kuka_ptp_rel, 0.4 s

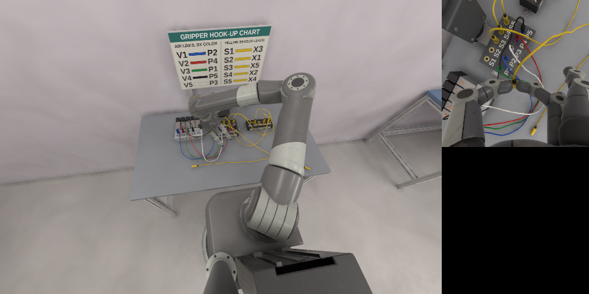R joints 33 73 71 112 112 -95 81, 596 89 992, 23 -28 -93, -89 -45 -8, 5, tips 0 -17 158, 30 102 173, 0 11 161, -30 102 173. Torso joints 909. Base. Camera 7 146 1763, 51 -8 -86, -15 -99 0

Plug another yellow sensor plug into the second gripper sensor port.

PTP_REL {A1 -7.85, A2 0.50, A3 -6.65, A4 -9.28, A5 -7.05, A6 -6.09, A7 -4.74}
GRIP(0.0)
SET_thumb({thumb_x 0.0, thumb_y 2.0, thumb_z -2.0})
SET_index({index_x 0.0, index_y -2.9, index_z 2.0})
SET_middle({middle_x 0.0, middle_y -2.1, middle_z -2.4})
SET_ring({ring_x 0.0, ring_y -2.0, ring_z 1.3})
